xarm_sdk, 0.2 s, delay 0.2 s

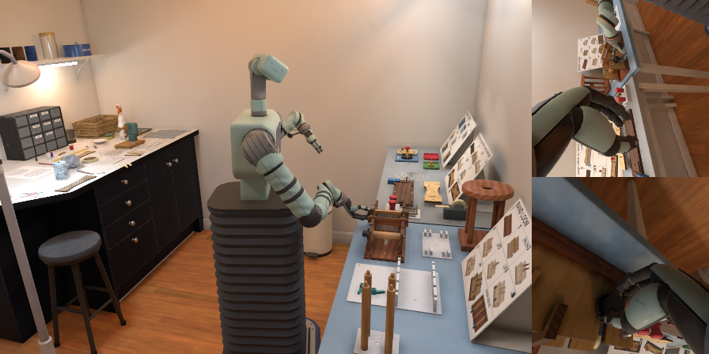R 441 36 69, 98 -21 -2, 6 38 -92, 18, tips 12 23 105, 22 54 105, 4 54 104. L 232 486 222, 51 18 -84, -37 93 -3, 23, tips 13 -22 105, 20 -57 106, 6 -57 105. Base. Camera 236 -1624 818, -13 94 -33, 99 11 -6
right.set_servo_cartesian([441.2, 36.5, 68.7, -91.5, 22.7, -102.7])
right.set_gripper_position(189)
right.move_thumb(12.0, 23.3, 104.5)
right.move_index(21.8, 54.1, 105.2)
right.move_middle(4.2, 53.5, 104.2)
left.set_servo_cartesian([232.5, 485.7, 222.3, -178.2, 32.4, -157.3])
left.set_gripper_position(240)
left.move_thumb(12.6, -21.7, 104.7)
left.move_index(20.4, -57.0, 105.8)
left.move_middle(5.6, -57.0, 105.3)
base.move(0.0, 0.0, 0.0)

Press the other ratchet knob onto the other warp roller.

right.set_servo_cartesian([458.1, 31.1, 68.9, -91.5, 22.6, -102.8])
right.set_gripper_position(33)
right.move_thumb(16.3, 53.8, 91.3)
right.move_index(18.3, 39.3, 100.1)
right.move_middle(4.3, 42.0, 99.2)
left.set_servo_cartesian([231.4, 485.6, 222.5, -178.2, 32.4, -157.3])
left.set_gripper_position(241)
left.move_thumb(12.5, -21.4, 104.8)
left.move_index(20.4, -56.9, 105.8)
left.move_middle(5.5, -57.3, 105.3)
base.move(-0.4, 0.1, 0.0)
